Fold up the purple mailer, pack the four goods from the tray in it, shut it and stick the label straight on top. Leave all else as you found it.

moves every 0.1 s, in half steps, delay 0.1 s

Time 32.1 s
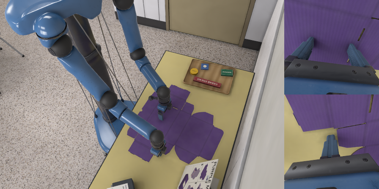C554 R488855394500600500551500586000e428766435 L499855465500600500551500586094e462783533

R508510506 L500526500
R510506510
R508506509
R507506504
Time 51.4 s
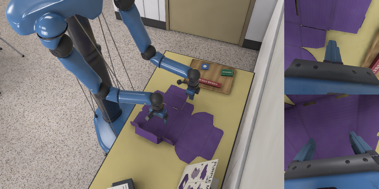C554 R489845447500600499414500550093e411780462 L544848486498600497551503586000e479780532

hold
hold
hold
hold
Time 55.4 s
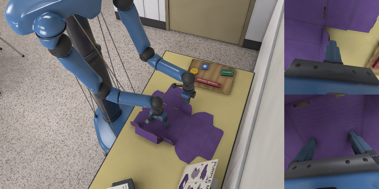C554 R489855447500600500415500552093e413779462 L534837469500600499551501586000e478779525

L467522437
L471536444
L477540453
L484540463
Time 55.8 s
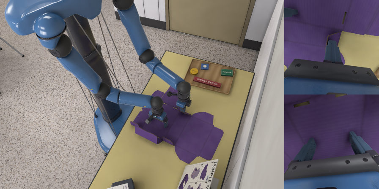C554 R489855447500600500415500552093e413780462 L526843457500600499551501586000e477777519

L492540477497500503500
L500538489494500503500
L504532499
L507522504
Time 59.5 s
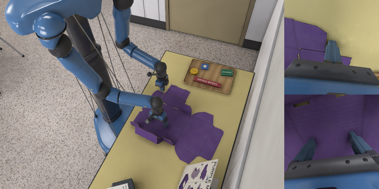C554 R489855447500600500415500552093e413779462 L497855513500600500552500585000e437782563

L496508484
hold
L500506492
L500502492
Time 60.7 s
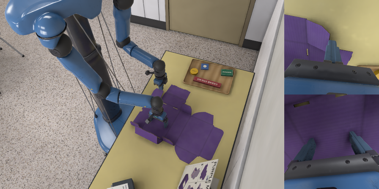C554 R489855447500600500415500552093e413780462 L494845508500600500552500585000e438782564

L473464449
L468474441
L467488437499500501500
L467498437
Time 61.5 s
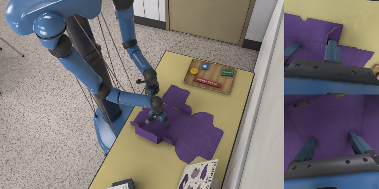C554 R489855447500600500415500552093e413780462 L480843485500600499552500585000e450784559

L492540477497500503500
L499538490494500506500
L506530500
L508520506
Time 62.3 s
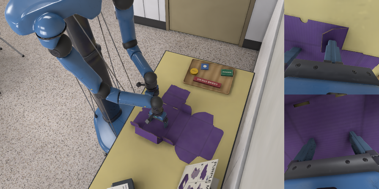C554 R489855447500600500415500552093e413780462 L481845487498600496552504585000e448784561

L533472549
L542484549
L567498549
L593510547
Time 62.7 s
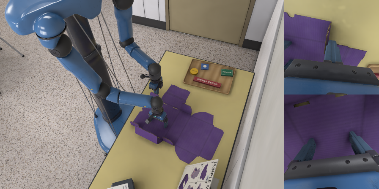C554 R489855447500600500415500552093e413780462 L491841499498600496552505585000e442783563

L605518546
L607522544
L607526544
L607528544
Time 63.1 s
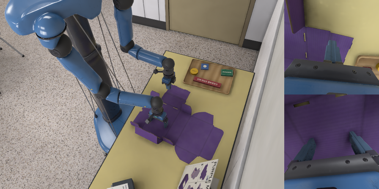C554 R489855447500600500415500552093e413780462 L513845509497600496552505585000e447785553

L607528544
L598526541
L563516525
L525506506
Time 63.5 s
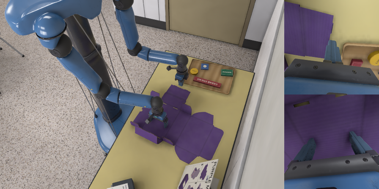C554 R489855447500600500415500552093e412780462 L532849518498600496552505585000e459785547

hold
hold
hold
L503524497504500499500
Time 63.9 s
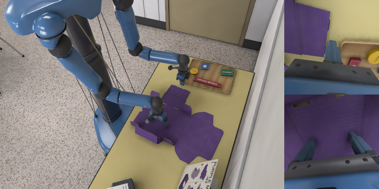C554 R489855447500600500415500552093e413780462 L532849518498600496552504585000e459785547

L503540497506500497500
L501534496
L500520492
L499512487
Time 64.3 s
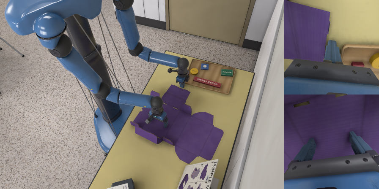C554 R489855447500600500415500552093e413780462 L531855517500600499552501586000e459785547

L496508484
L497508486
L497508489
L499506490
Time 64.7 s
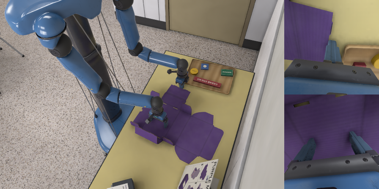C554 R489855447500600500415500552093e413780462 L531855516500600500552500585000e459785547

L500502492
L502498493
L500492492
L500484492
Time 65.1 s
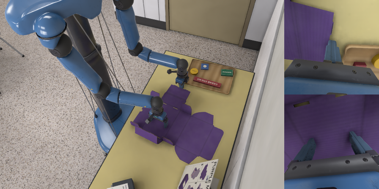C554 R489855447500600500415500552093e413780462 L531854516500600500552500586000e458785547

L497476489
L495468483
L492464477
L486460469
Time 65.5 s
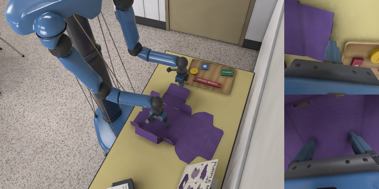C554 R489855447500600500415500552093e413780462 L530847514500600500552500586000e457785547

L479460459
L473466449
L467478440
L464494434
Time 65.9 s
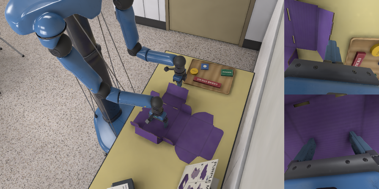C554 R489855447500600500415500552093e413779462 L524838505500600500552500586000e457785547

L466502436
L470512440
L477518453
L496500484497500503500
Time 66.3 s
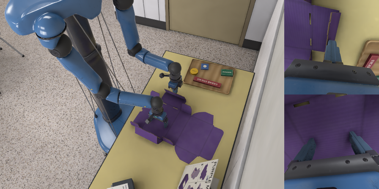C554 R489855447500600500415500552093e413780462 L517840493500600499552500586000e457785546

L517478520496500504500
L536478552496500504500
L547492569
L550518574496500501500
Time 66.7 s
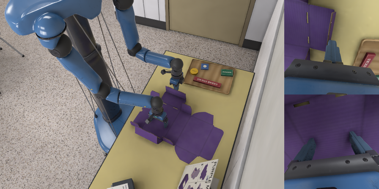C554 R489855447500600500415500552093e413780462 L523836503498600496552504586000e457785547

L547542569493500504500
L533560546487500510500
L518564522483500511500
L510542507489500505500
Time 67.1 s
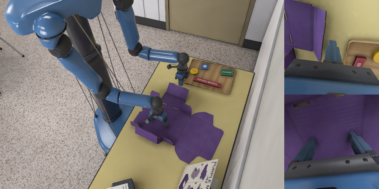C554 R489855447500600500415500552093e413780462 L529847513492599486551516584000e459785547

L506514500
hold
L503502497501500501500
hold
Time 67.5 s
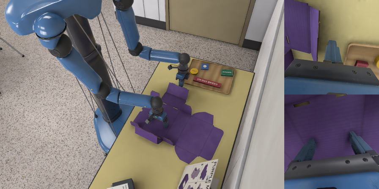C554 R489855447500600500415500552093e413780462 L529848514492598485551518584000e459785547

L503506494499500501500
L493522479489500508500
L482536464481500512500
L480532456490500507500
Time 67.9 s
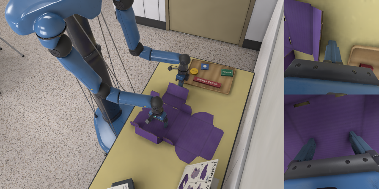C554 R489855447500600500415500552093e413780462 L527852510487596477550526583000e460785547

L477522453504500499500
L479514459516500490500
L484510466520500486500
L490508476517500489500
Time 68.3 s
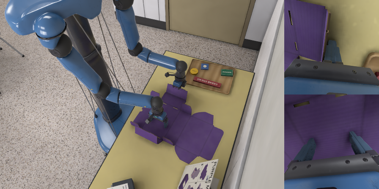C554 R489855447500600500415500552093e413780462 L522855501493599486551516584000e458785547

L496506484513500493500
L499500490504500499500
L499492493496500504500
L499484493487500510500
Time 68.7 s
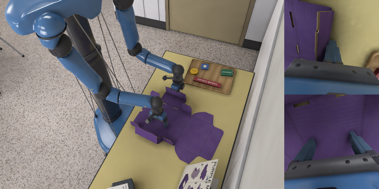C554 R489855447500600500415500552093e413780462 L521854500495599491551510585000e457785547

L499480490480500514500
L497478489474502517500
L496474484473502518500
L490470479473500518500
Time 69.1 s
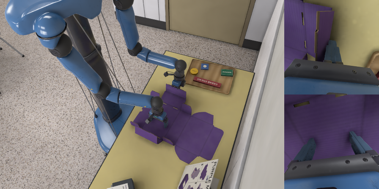C554 R489855447500600500415500552093e413780462 L520849499485595474549530582000e458785547

L488468473470500518500
L482470464473502518500
L479472459476502515500
L475478452484500510500
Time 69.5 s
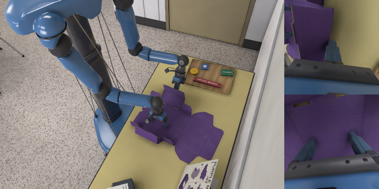C554 R489855447500600500415500552093e413779462 L517840493474586456545551574000e458785547

L471484447
L470494446
L474498447
L478502454
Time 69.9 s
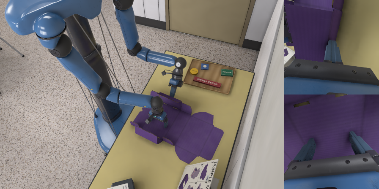C554 R489855447500600500415500552093e413780462 L510837482473585455544553573000e456785547

L488508470
L518508519
L548508570
L561512592
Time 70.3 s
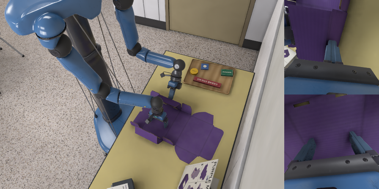C554 R489855447500600500415500552093e413780462 L512838486473585454544553572000e457785547

L559516587
L537514553
L517506517
hold
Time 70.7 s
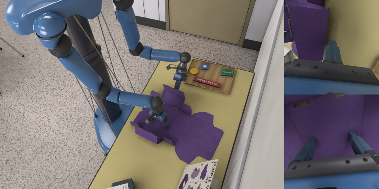C554 R489855447500600500415500552093e413780462 L520840498473584454544554572000e460785547

hold
L521476530511500495540
L532448556519498488540
L512440547517496483540
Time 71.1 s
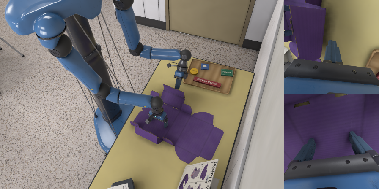C554 R489855447500600500415500552093e413780462 L523834504478589460546546576000e459785547

L481444524516494479540
L450450501515492475540
L428458483513492473533
L417474477513492473500
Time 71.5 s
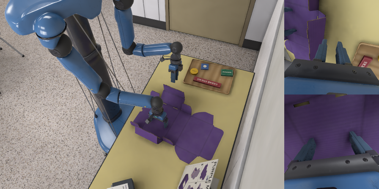C554 R489855447500600500415500552093e413780462 L513822506497595469549528583042e443784553

L416488476513494476500
L424506473512498478500
L433522473510500479500
L438534474507500479500
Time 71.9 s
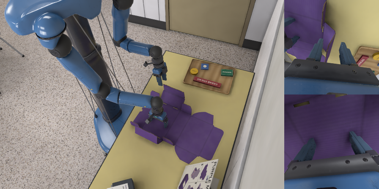C554 R489855447500600500415500552093e413780462 L495823501516596479550510586046e433779572

L444544474506502480500
L445550472505504482500
L465536481502502487500
L489514491
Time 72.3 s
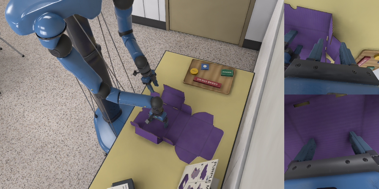C554 R489855447500600500415500552093e413780462 L483831497530594482552500586046e444777584

hold
hold
L504536499501500504500
L504568499
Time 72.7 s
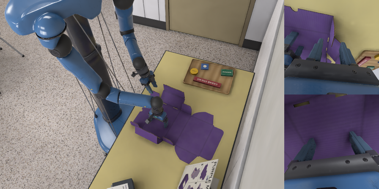C554 R489855447500600500415500552093e413780462 L483834497529594482552500586046e444777583

L501574496503502503500
L499568493501502501500
L499552490
L500534492
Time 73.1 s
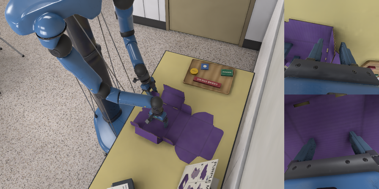C554 R489855447500600500415500552093e413780462 L482849496529594483552500585046e445778581

L502516493
hold
hold
hold
L504502499501500501461
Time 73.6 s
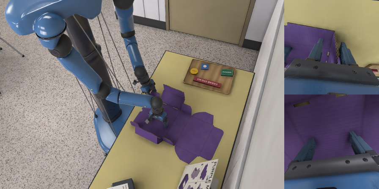C554 R489855447500600500415500552093e413780462 L482850495528594482552500585046e445779581

hold
hold
hold
hold
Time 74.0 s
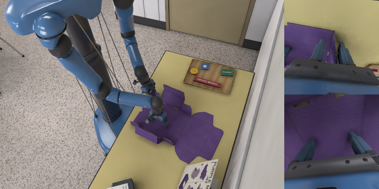C554 R489855447500600500415500552093e413780462 L482850495528594483552500585024e445779580

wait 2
L503502497
hold
L503502497499500501497
hold
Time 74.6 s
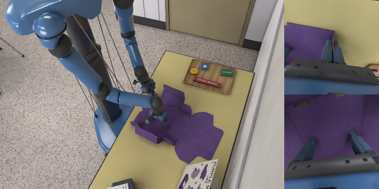C554 R489855447500600500415500552093e413780462 L482850495528594483552500585007e445779580

L503502497500500500500
hold
hold
hold
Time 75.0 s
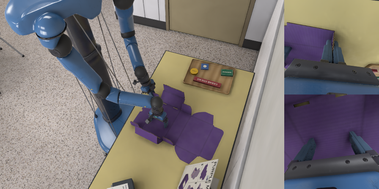C554 R489855447500600500415500552093e413780462 L482850495528594483552500585007e445779580

L509496494500500503500
L516490490503500506500
L524482482510502504500
L533476474515506504500
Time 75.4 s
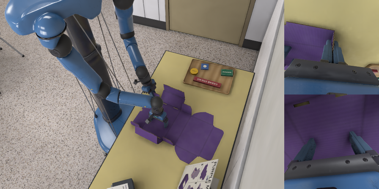C554 R489855447500600500415500553093e413780462 L484849494525596487552498585007e445780576

L543478464521514505505
L547484457523520506500
R494530503 L547494451517524512500
L547506451511524517500
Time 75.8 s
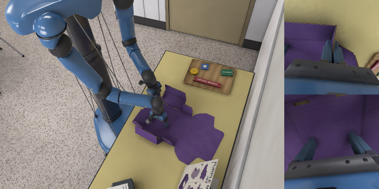C554 R489855447500600500415500553092e413779462 L492846488518598501563488576008e449784559

L545518457503516520500
L542526462498510521500
L534532472497504523500
L529536478495502521500
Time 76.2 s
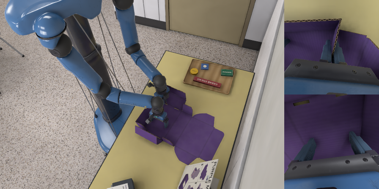C554 R489855447500600500415500553092e413779462 L500849480503600502571496570009e456785546

L520534483496500515500
L511528489496500510500
L506520494496500507500
L499512499
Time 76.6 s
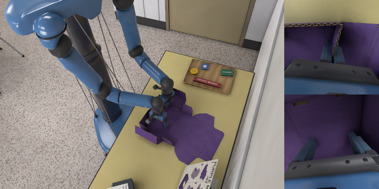C554 R489855447500600500415500553092e413779462 L503852478495600501571503570008e460785541

L491498506497500494500
L483486514500500486500
L473478521503498483500
L469476522502496482500
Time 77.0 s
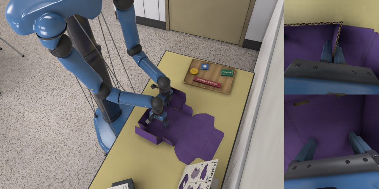C554 R489855447500600500415500553092e413779462 L500849481506600501571495570009e455785547

L479486512
L493494501500500500500
hold
hold
